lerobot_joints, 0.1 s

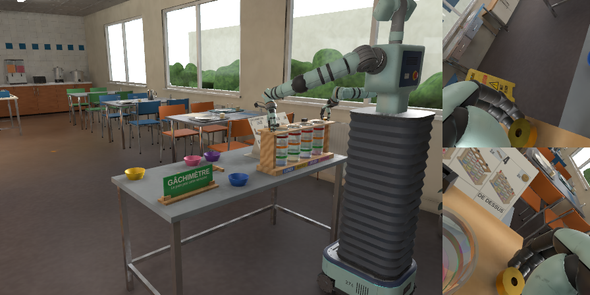R joints 39 36 -60 107 49 -108 120, 443 -136 263, 0 -1 -100, 95 -30 1, 35, tips 13 15 105, 18 63 106, 3 63 105. L joints 52 44 -58 56 122 -145 -135, 451 392 263, 0 0 -100, 86 -52 0, 36, tips 13 -15 105, 18 -64 106, 3 -64 105. Torso joints 451. Base. Camera -754 1767 621, 74 -62 -25, -64 -77 -1
{"right_j1.pos": 38.9, "right_j2.pos": 36.5, "right_j3.pos": -60.2, "right_j4.pos": 107.1, "right_j5.pos": 48.6, "right_j6.pos": -108.3, "right_j7.pos": 120.0, "right_grip.pos": 44, "right_thumb_x.pos": 12.6, "right_thumb_y.pos": 15.3, "right_thumb_z.pos": 104.5, "right_index_x.pos": 17.6, "right_index_y.pos": 63.5, "right_index_z.pos": 105.6, "right_middle_x.pos": 2.9, "right_middle_y.pos": 63.2, "right_middle_z.pos": 105.3, "left_j1.pos": 52.5, "left_j2.pos": 44.1, "left_j3.pos": -58.2, "left_j4.pos": 56.1, "left_j5.pos": 122.4, "left_j6.pos": -145.0, "left_j7.pos": -134.9, "left_grip.pos": 45, "left_thumb_x.pos": 12.8, "left_thumb_y.pos": -14.9, "left_thumb_z.pos": 104.9, "left_index_x.pos": 17.7, "left_index_y.pos": -63.6, "left_index_z.pos": 105.5, "left_middle_x.pos": 2.9, "left_middle_y.pos": -63.9, "left_middle_z.pos": 105.1, "t1.pos": 450.9, "forward.pos": 0.0, "left.pos": 0.0, "turn_left.pos": 0.0}

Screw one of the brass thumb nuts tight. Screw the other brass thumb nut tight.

{"right_j1.pos": 42.7, "right_j2.pos": 46.7, "right_j3.pos": -66.0, "right_j4.pos": 110.1, "right_j5.pos": 45.4, "right_j6.pos": -80.0, "right_j7.pos": 91.9, "right_grip.pos": 44, "right_thumb_x.pos": 12.6, "right_thumb_y.pos": 15.1, "right_thumb_z.pos": 104.5, "right_index_x.pos": 17.6, "right_index_y.pos": 64.1, "right_index_z.pos": 105.6, "right_middle_x.pos": 2.9, "right_middle_y.pos": 63.2, "right_middle_z.pos": 105.3, "left_j1.pos": 55.9, "left_j2.pos": 41.8, "left_j3.pos": -59.5, "left_j4.pos": 41.7, "left_j5.pos": 133.6, "left_j6.pos": -142.7, "left_j7.pos": -122.4, "left_grip.pos": 45, "left_thumb_x.pos": 12.6, "left_thumb_y.pos": -15.1, "left_thumb_z.pos": 104.9, "left_index_x.pos": 18.2, "left_index_y.pos": -64.0, "left_index_z.pos": 105.5, "left_middle_x.pos": 2.9, "left_middle_y.pos": -64.0, "left_middle_z.pos": 105.0, "t1.pos": 450.5, "forward.pos": 0.0, "left.pos": -0.1, "turn_left.pos": 0.0}
